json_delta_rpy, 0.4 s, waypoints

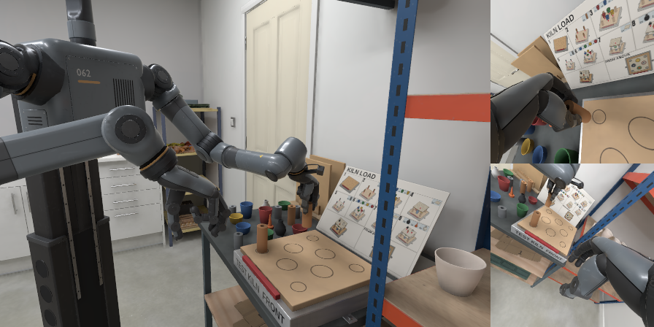R 486 -131 264, 0 0 -100, 70 72 0, 50, tips 17 13 124, 27 80 125, 6 80 125, -13 40 67. L 597 330 166, 0 0 -100, -17 -99 0, 23, tips 17 -26 124, 25 -65 125, 6 -67 125, -14 -43 56. Base. Camera 783 -541 498, -42 88 -21, 90 43 0

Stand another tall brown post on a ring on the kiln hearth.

{"right": {"position": {"x": -0.3, "y": 0.0, "z": 0.3}, "rotation": {"roll": -0.1, "pitch": 0.0, "yaw": 0.0}, "thumb": {"thumb_x": 0.1, "thumb_y": 0.2, "thumb_z": 0.0}, "index": {"index_x": -0.1, "index_y": 0.2, "index_z": 0.0}, "middle": {"middle_x": 0.0, "middle_y": -0.1, "middle_z": 0.0}, "ring": {"ring_x": 0.1, "ring_y": 0.0, "ring_z": -0.6}}, "left": {"position": {"x": 22.2, "y": -8.9, "z": -22.1}, "rotation": {"roll": -0.1, "pitch": -0.3, "yaw": -0.1}, "grip": 0.09, "thumb": {"thumb_x": 2.0, "thumb_y": -13.2, "thumb_z": -3.1}, "index": {"index_x": -0.5, "index_y": 6.2, "index_z": -1.8}, "middle": {"middle_x": 0.0, "middle_y": 6.9, "middle_z": -2.2}, "ring": {"ring_x": 0.2, "ring_y": 0.6, "ring_z": 0.4}}}
